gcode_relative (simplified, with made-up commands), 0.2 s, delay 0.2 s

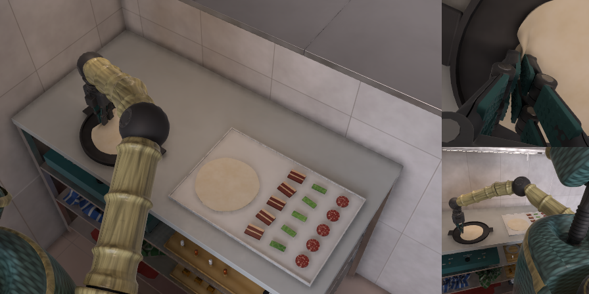R 732 388 37, -1 0 -100, 2 -100 0, 4. Camera -16 -600 1340, 51 35 -78, 55 -83 -1

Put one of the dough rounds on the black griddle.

G91 G1 X-0.3 Y-2.5 Z-5.9 A0.0 B0.0 C0.0 S6.2
